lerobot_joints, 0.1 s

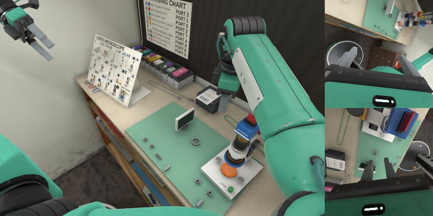R joints 130 61 -113 95 -71 101 114, 559 -415 294, 1 -1 -100, -99 -13 -1, 28. L joints 104 57 -57 123 -55 80 -110, 405 145 406, 13 -64 -76, -17 -77 62, 110. Torso joints 587. Camera 132 -470 651, 62 40 -68, 52 -85 -3
{"right_j1.pos": 130.1, "right_j2.pos": 60.9, "right_j3.pos": -112.9, "right_j4.pos": 95.1, "right_j5.pos": -71.1, "right_j6.pos": 100.7, "right_j7.pos": 114.5, "right_grip.pos": 25, "left_j1.pos": 104.1, "left_j2.pos": 57.4, "left_j3.pos": -57.2, "left_j4.pos": 122.5, "left_j5.pos": -54.7, "left_j6.pos": 80.4, "left_j7.pos": -109.9, "left_grip.pos": 100, "t1.pos": 587.1}

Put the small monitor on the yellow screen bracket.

{"right_j1.pos": 125.1, "right_j2.pos": 56.9, "right_j3.pos": -112.4, "right_j4.pos": 95.7, "right_j5.pos": -71.6, "right_j6.pos": 95.4, "right_j7.pos": 103.2, "right_grip.pos": 25, "left_j1.pos": 104.1, "left_j2.pos": 57.5, "left_j3.pos": -57.1, "left_j4.pos": 122.5, "left_j5.pos": -54.6, "left_j6.pos": 80.4, "left_j7.pos": -109.9, "left_grip.pos": 100, "t1.pos": 586.7}
